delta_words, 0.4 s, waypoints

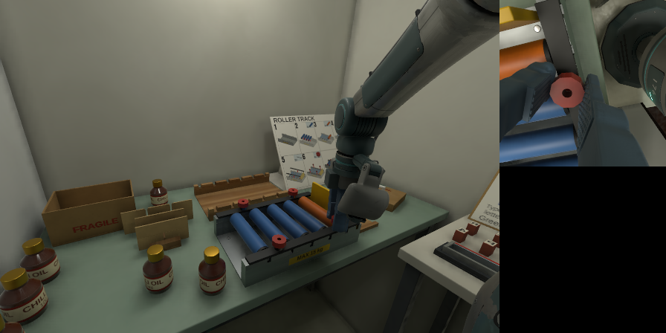R 217 302 441, 1 100 1, -5 1 -100, 28. Base. Camera 377, 1 34 94, 100 -3 0

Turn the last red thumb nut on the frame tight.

R left 12 away 7 cw 55 close 10 B500500500
